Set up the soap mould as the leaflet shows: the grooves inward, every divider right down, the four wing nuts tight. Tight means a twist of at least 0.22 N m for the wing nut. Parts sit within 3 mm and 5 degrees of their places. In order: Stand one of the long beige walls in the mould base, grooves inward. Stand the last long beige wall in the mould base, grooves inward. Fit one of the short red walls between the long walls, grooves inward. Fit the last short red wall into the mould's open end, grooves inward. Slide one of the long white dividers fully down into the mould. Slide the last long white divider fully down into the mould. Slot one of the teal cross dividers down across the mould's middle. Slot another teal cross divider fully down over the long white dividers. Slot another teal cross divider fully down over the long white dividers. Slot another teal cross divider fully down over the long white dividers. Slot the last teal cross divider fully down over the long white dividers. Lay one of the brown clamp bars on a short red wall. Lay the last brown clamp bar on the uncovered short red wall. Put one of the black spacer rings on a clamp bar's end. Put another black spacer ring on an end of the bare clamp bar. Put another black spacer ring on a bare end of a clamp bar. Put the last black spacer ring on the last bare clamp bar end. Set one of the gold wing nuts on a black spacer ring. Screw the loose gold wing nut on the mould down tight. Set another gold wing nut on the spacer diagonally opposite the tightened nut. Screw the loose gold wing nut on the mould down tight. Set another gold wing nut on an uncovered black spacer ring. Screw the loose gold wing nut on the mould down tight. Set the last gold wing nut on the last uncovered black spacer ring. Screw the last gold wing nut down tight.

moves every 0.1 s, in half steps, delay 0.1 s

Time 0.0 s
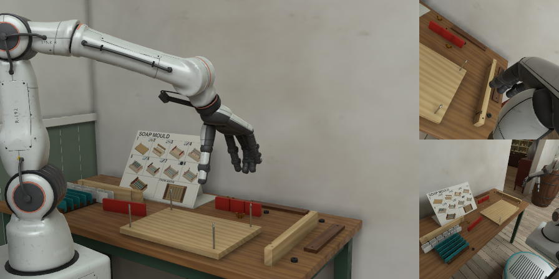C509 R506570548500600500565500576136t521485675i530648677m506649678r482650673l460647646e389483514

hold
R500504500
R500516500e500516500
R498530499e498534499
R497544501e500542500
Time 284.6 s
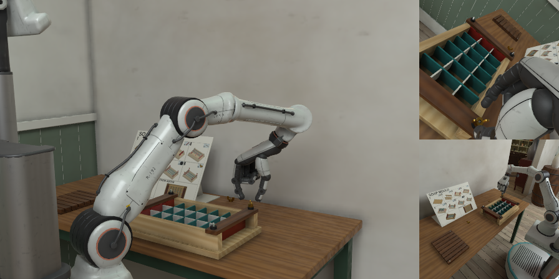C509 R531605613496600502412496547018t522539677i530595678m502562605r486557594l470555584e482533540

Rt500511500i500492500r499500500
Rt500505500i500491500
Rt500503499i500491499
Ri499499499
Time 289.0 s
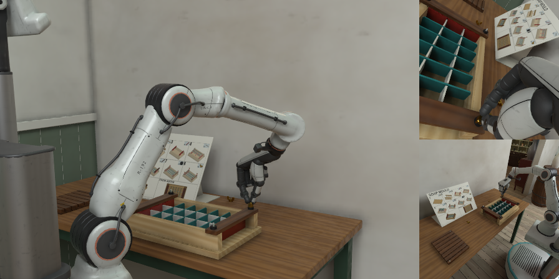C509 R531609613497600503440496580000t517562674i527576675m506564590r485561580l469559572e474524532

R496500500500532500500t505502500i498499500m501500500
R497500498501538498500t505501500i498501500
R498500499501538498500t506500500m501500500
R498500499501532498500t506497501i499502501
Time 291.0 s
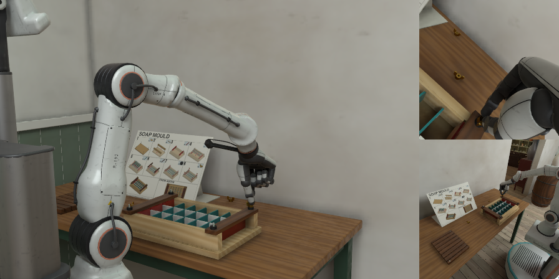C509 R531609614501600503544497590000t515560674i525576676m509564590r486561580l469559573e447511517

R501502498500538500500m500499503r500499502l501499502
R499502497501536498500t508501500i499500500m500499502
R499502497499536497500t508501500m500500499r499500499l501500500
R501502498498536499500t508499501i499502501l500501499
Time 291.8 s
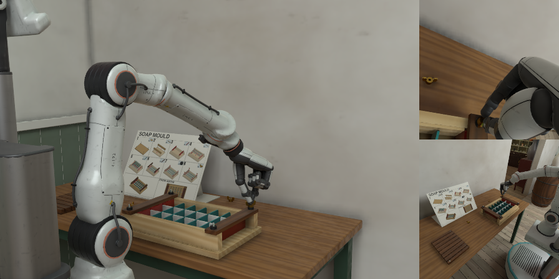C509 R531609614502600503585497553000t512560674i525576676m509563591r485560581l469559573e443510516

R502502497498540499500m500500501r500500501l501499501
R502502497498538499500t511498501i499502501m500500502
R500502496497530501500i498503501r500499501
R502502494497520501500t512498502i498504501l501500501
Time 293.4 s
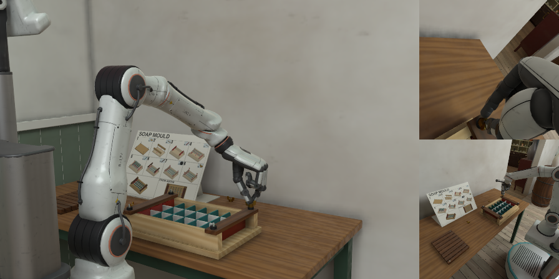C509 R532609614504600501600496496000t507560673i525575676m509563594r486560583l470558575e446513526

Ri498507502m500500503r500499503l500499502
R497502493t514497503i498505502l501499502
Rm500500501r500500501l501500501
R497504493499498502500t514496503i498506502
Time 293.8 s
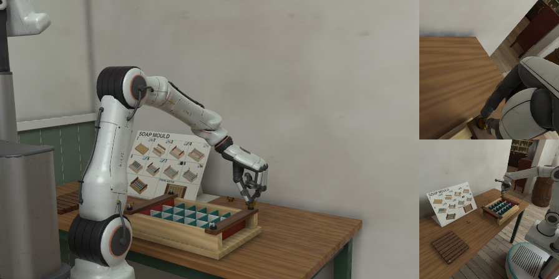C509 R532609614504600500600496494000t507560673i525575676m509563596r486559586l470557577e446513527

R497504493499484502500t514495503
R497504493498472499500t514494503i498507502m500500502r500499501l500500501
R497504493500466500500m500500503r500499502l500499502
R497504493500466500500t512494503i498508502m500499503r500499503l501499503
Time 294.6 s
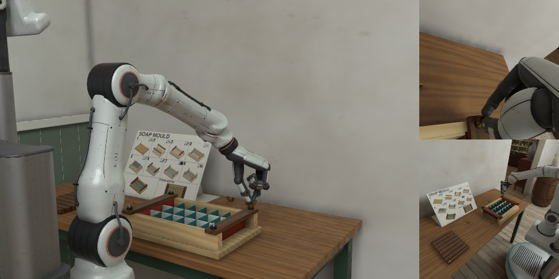C509 R532609614504600501593496538000t514559674i523578677m509561601r486558589l470556581e443511519

R498498496502470501500t506494502i499503501m500500501r500499501l500500501
R497486498502476501500t505491502i499504501m500500503r499500503l500500502
R496464502500486500500t504490502i499504501l500500503
R497454515501490498500t504491502m499500503r500500503
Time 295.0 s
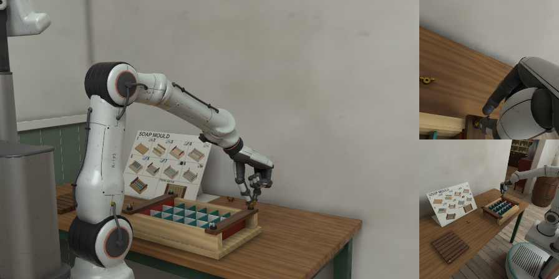C509 R532607614503600501583497556000t519553676i523583678m509561603r486558592l470556583e442510516

R495470544503484499500l500499501
R494496572503474499500t501499500
R493526588501466498500
R494542594504462498500t500501500l501500500
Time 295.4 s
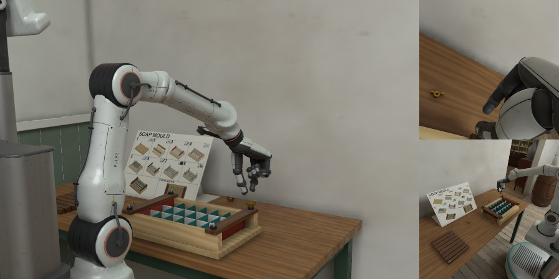C509 R531603625504600503573496568004t522547677i522585678m508561605r486557594l469555584e444511519

R492548593507464497500
R495548585507468497500
R495546566506474499500
R496548547507482500500
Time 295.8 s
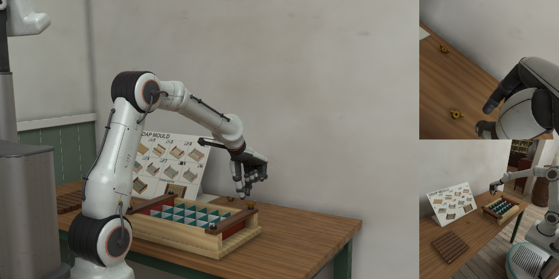C509 R529614645504600504553494585003t522548677i522585678m508561605r486557594l470555584e454516532

R497546527507488500500
R499546513
R500540504503498499500
R499534502
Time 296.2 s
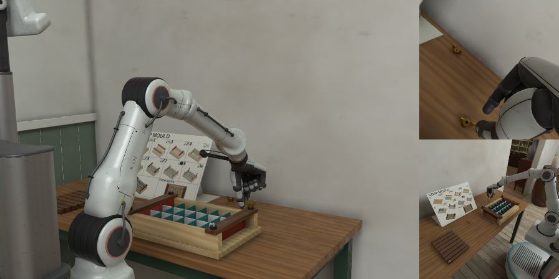C509 R529624651504600507546492588003t522548677i522585678m508561605r486557594l470555584e459520539

hold
R499502497
R499496497
hold
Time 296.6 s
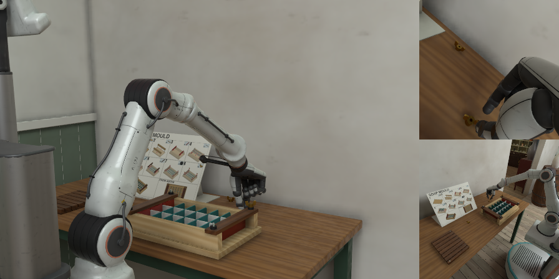C509 R529627651504600507546492588003t522548677i522585678m508561605r486557594l470555584e460521540

R498502499
R498514499
R501524498
R501526498
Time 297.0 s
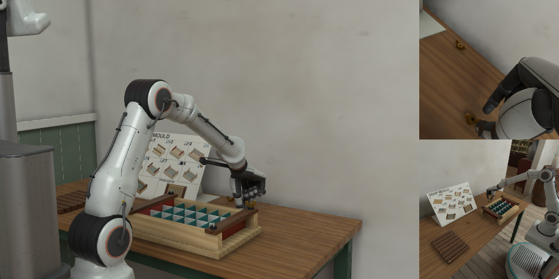C509 R529630651504600507546492588003t522548677i522585678m508561605r486557594l470555584e460521541

R499522497
hold
hold
hold
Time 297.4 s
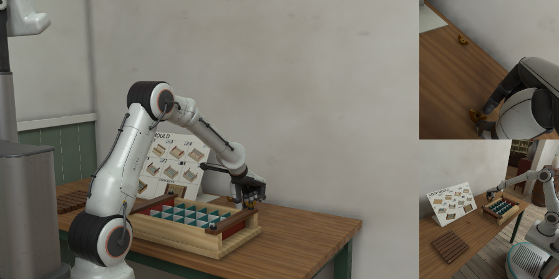C509 R529633651504600507546492588003t522548677i522585678m508561605r486557594l470555584e461522542

Rt499505500i500496500
Ri500495500
Rt500505500i501495500
Rt500505500i501495500
Rt500505500i501495500
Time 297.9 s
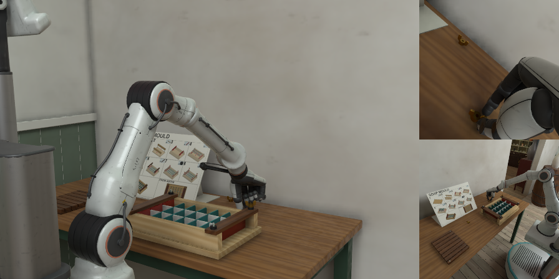C509 R529633651504600508546492588000t521553677i523580678m508561605r486557594l470555584e461522542

Rt500505500i500495500
R499492497t500503499i500497499
R498474499t501509496i501491496m501500497r500500497l500501498
R500460500t502515494i503485494m501500495r500500496l501500496
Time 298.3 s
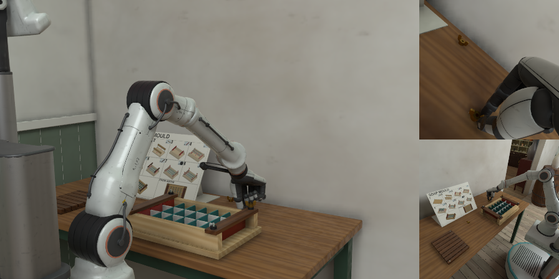C509 R529632651504600507546492588000t521556677i523577679m508561605r486557594l470555584e461522541

R501458498t502517493i503483493r500500496l501501496
R499468497m500500495r500500496l501501496
Rm500500496r500500496l501501496
Rt502516495m500500496r500500496
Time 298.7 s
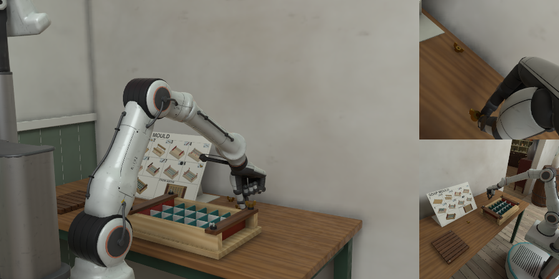C509 R529625651504600508546491588000t521557676i523576678m509562600r486557589l470556580e459520539

Rm500500496r499501496l500501497
Rm500500496r499501496l500501497
R499488497m500500496r499501496l500501497
R498468496m500501496r500501496l500501497
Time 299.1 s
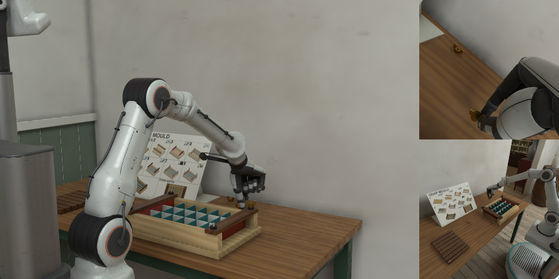C509 R529625651504600508546492588000t521557676i523576678m509562594r486558584l470558576e459520539

R485448493
R459440486
R433448475502502501500m500501498r499502499l500501499
R412464467501506503500
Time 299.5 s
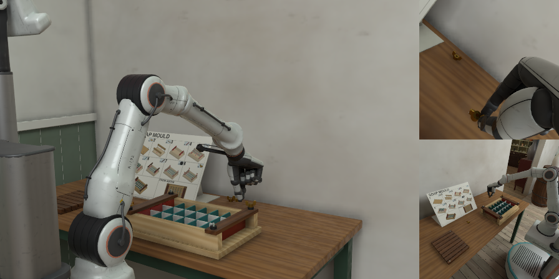C509 R525616650504600508546491588000t521557676i523576678m509563591r486559580l469559573e455517535

R402480463499506502500
R398486463499504502500
R396488462498504503500
R396488462498504503500
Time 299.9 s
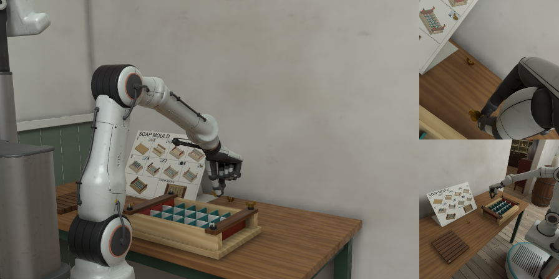C509 R505610642504600509550490586000t521557676i523576678m509564589r485560580l469560572e443511522

R398486463498504503500
R398486463498506503500
R398488463498506503500
R396488462498504503500
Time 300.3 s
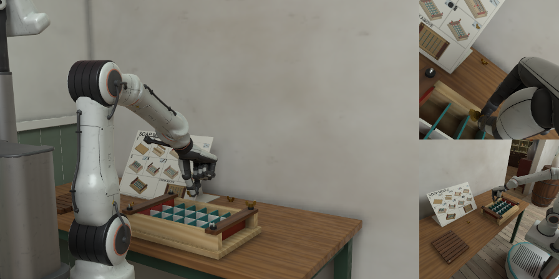C509 R483607634504600509554490584000t521557676i523576678m509564589r485560580l469560572e434509507

R396488462497504505500
R398488463497504505500
R398488463497504505500
R398488463498504503500
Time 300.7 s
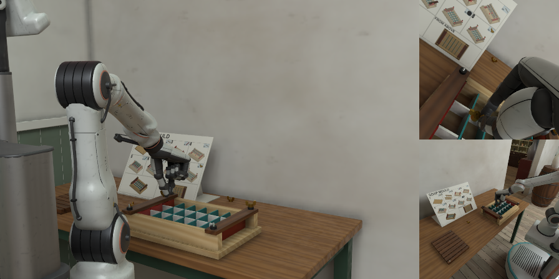C509 R460604625503600509557491581000t521557676i523576678m509564589r485560580l469560572e432510493

R401490465498504503500
R412492470497504505500
R433500475
R460514484
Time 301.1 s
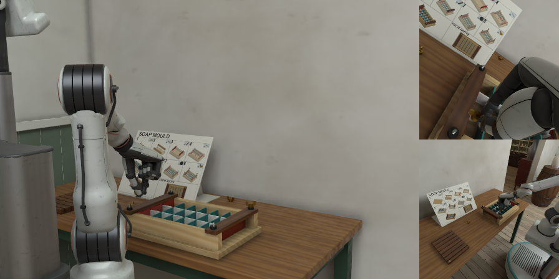C509 R438602617503600510561491579000t521557676i523576678m509564589r485560580l469560572e437512484

R481520493
R494514498
hold
R501500498
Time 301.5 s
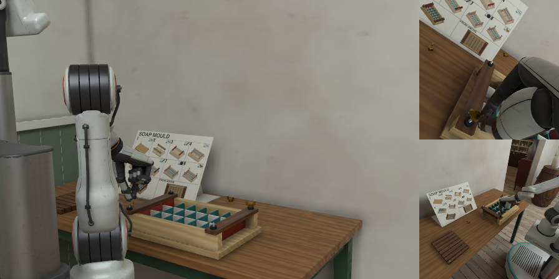C509 R434605616502600508561492579000t521557676i523576678m509564589r485560580l469560572e438512485

hold
R501500498
R503504499
R503510499
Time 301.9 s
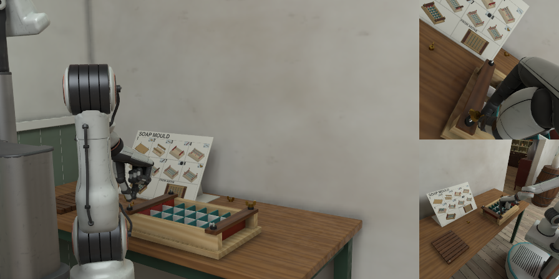C509 R434605616501600508561493579000t521557676i523576678m509564589r485560580l469560572e438511485

R501512498
R501510498
R501510498
R501510498
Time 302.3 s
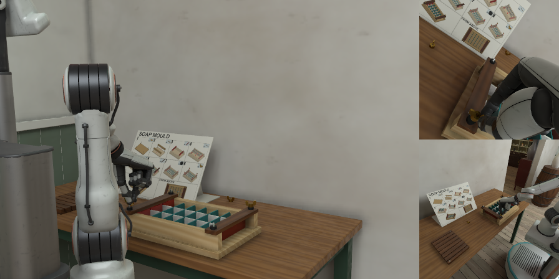C509 R434608616501600508561493579000t521557676i523576678m509564589r485560580l469560572e437511486

R500510500
R500508500
R501504498
hold
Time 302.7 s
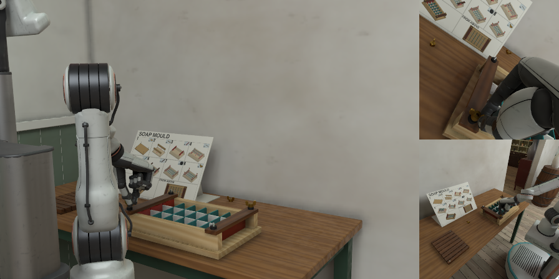C509 R434609616501600508561493579000t521557676i523576678m509564589r485560580l469560572e437511487

hold
Rt501510497i501490497
Rt500502500i500498500
Rt500499500i500501500
Rt500498500i500501500
Ri500502499
Rt501497500i500502500
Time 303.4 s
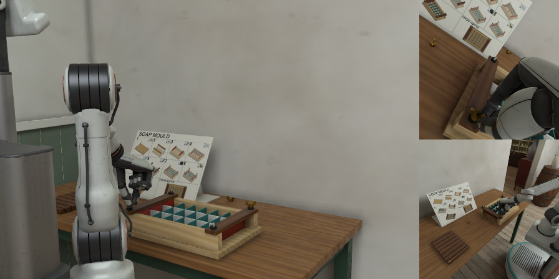C509 R434610616501600508561493579000t521555676i523578678m509564589r485560580l469560572e437511487

Rt500492500i499508500m500498504r500499502l501498503
Rt500487500i498514500m500499506r500499505l500498504
Rt500487500i498514500m500496508r501496507l501497508
Rm499499509r500498509l500499505
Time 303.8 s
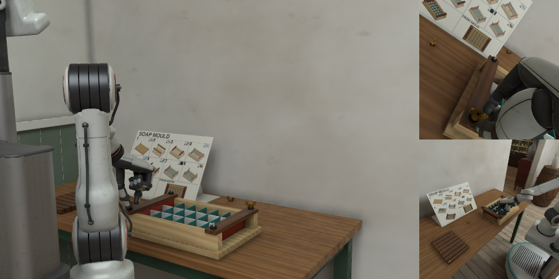C509 R434610616501600508561493579009t521545676i522589678m510562594r486559583l469558575e437511487

Rm499501506
Rm499502505r500501505l501500502
R507498500i500499500m500500503r500500503l501500502
R523496505497502501500m500500503r500500503l501500502
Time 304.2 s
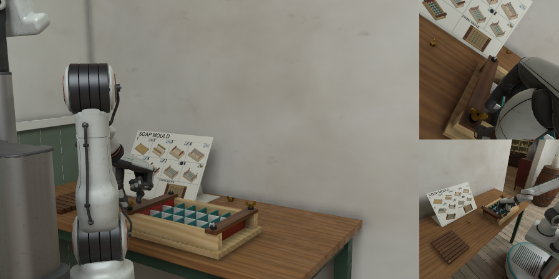C509 R435610616501600508561493579018t521539676i521595678m509561602r486557592l469557581e437511487

R536494511494502501500m500500503l500500502
R542496515493500500500
R537498519493496500500m500501502l500499502
R525500531493488500500
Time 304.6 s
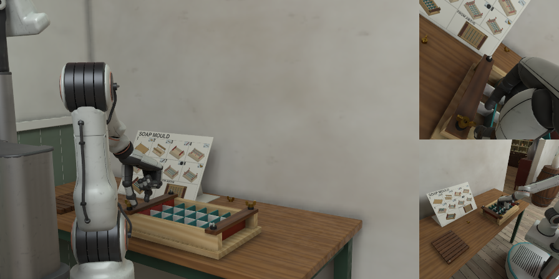C509 R442609618501600503561497579018t521539676i521595678m509561605r486557594l469557583e435511489

R510500540496480500500l501499501
R492500542498476499500
R479498529501476498500
R477496506503478499500
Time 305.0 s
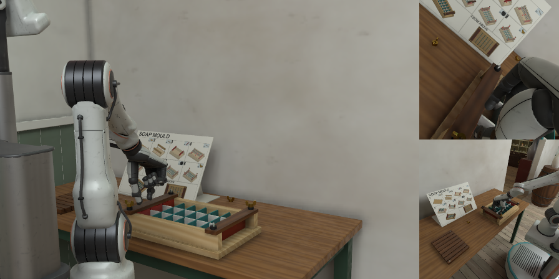C509 R442610627501600499548501588018t521539676i521595678m509562605r486557594l470555584e434509498

R478498479504478500500
R476498460503476502500
R468498458502476501500i500499500m499500500
R453500477499478502500t500496501
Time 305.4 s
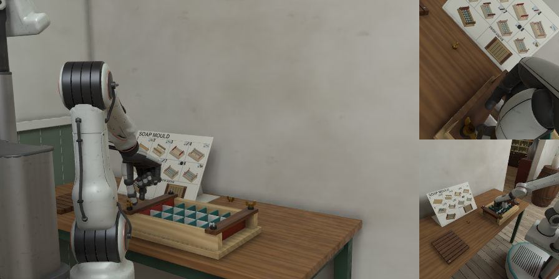C509 R437609622501600501532499595014t521543676i521595678m509562605r486557594l470555584e434510493

R446502503499478502500t501495501
R456500531499476502500t503495501
R475500546501476503500t505499501i501500500
R505500548501478503500t505502500
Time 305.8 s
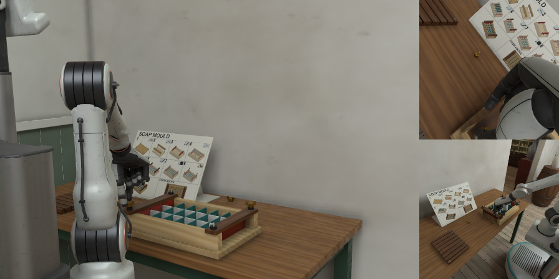C509 R427609624501600500514500599023t519534677i522594678m508562605r486557594l470555584e434510493

R528500537501478503500t504505500m499500500
R545498512501478503500t502507499
R545498486502476501500t497507499
R529496462503476499500t495505499
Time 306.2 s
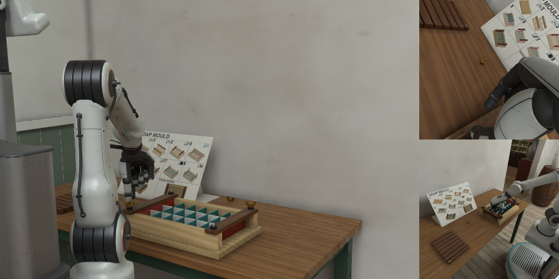C509 R432610630500600499497501600017t528539677i523594678m508562605r486557594l470555584e433509501

R506500449502478501500t494500499m499500500
R478500450502478501500t495496500
R458502466500476500500t497493501
R445502489499476502500t500491502i501500500
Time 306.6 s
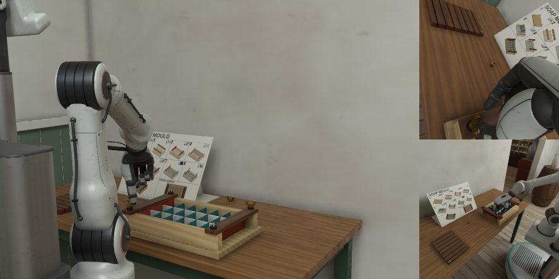C509 R431609622501600501479499598011t517546675i523594678m507562605r486557594l470555584e432510494

R448504514496476502500t505492502
R466506535498478503500t509496502m499500500
R491504544501478503500t510503501i501500500
R520500539501478503500t505506500
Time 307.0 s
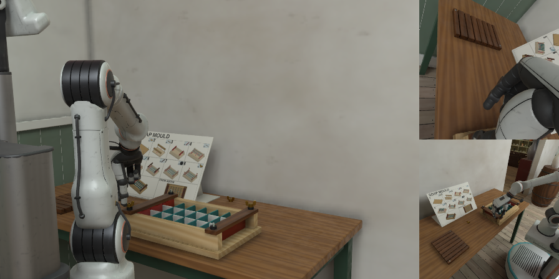C509 R423610625501600500461500592025t522531678i525594678m506562605r486557594l470555584e433509499

R539498521501478503500t501507499
R548500493502476501500t497506499
R539500468502476501500t494503499m499500500
R516500449500476500500t493498500i500501500
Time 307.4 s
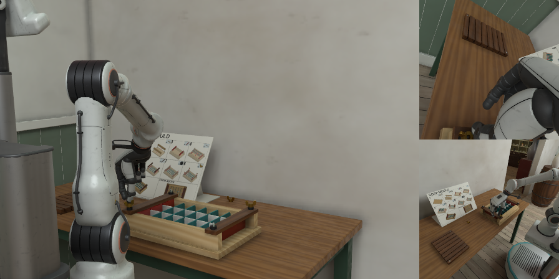C509 R429609628500600501446499584012t527544676i526594678m506562605r486557594l470555584e434509507

R491502444500476500500t495494500
R464502456497476501500t499492501i501501500
R450502477497478501500t503492502
R447504504497478501500t506495502m499500500
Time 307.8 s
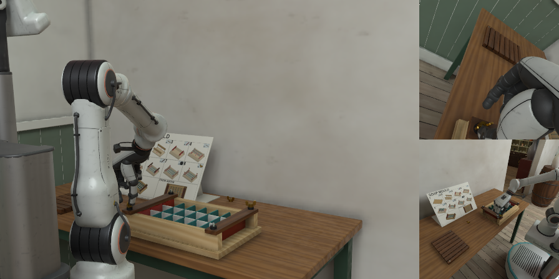C509 R426609619500600502431499573019t515538676i527594678m505562605r486557594l470555584e433509503

R459502526496476502500t507501501
R487500542498476503500t505505499
R514500540499478502500t502507499
R538500527502478501500t497508499
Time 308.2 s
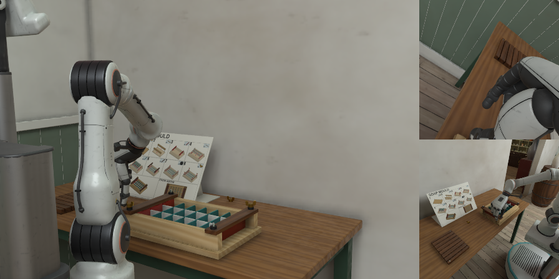C509 R420610624500600500420500559023t526534677i527594678m505562606r486557594l470555584e434509512

R548498503502476501500t495505499
R545500474500476500500t494501499i501500500m499500500
R529502455498476499500t495497500
R503502444498478499500t497493501
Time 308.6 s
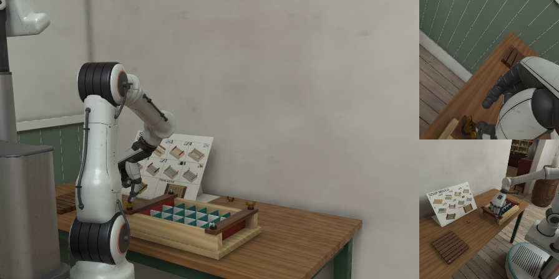C509 R428610624499600501410499544010t521547675i528594678m504562606r486557594l470555584e437510519

R477500447497478501500t500491502
R457502463497476501500t505492502m499500500
R450504489497476501500t509496502
R456504517497478501500t509503501
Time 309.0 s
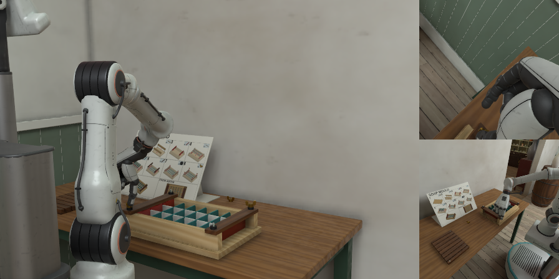C509 R422609615500600502404499528025t517532677i529594678m504562606r486557594l470555584e436510515

R477502535497478501500t504507500
R506500542497476501500t500508499m499500500
R532500532499476502500t497507499i501500500
R548500510499478502500t495503499
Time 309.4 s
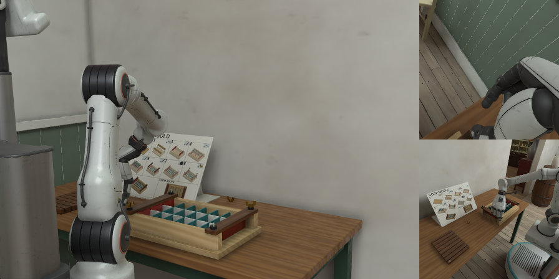C509 R419610622500600500401500510017t527540677i529594679m503562605r486557594l470555584e437512526

R550500485500478500500t494499500m499500500
R538502460500476500500t495495500m499500500
R519502448498476499500t499492501
R502502453497476498500t503491502m499500500
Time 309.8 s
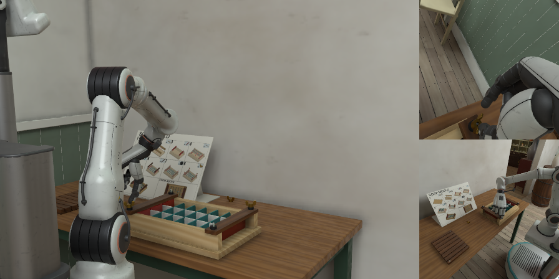C509 R427610618499600502400499492012t515544675i530594679m502562605r486557594l470555584e439513530

R497498472496482500500t507493502
R509486497495490504500t509499501i500501500m499500500
R520478513497498505500t509503500m499500500
R520478517t506504499
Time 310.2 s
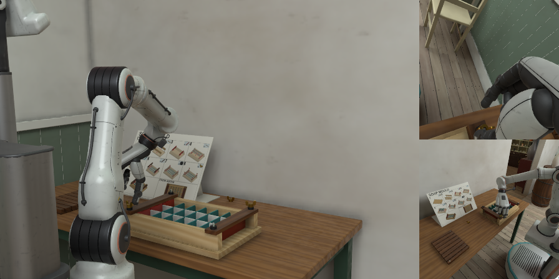C509 R428608615497600501402497481022t521535677i531594679m502562605r486557594l470555584e439513530

R513484513t501503500m499500500
R507494504497500501500t498502500
R503498499i500499500
hold
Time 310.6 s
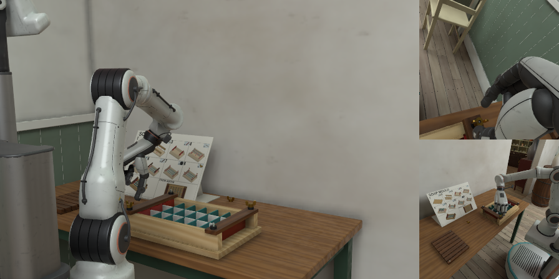C509 R430605618496600499402496482019t522538677i531595679m502562605r486557594l470555584e441514533

Rt499505500i498500500
R501498498t499511500i498495500
Rt500513500i499492500
Rt500505499
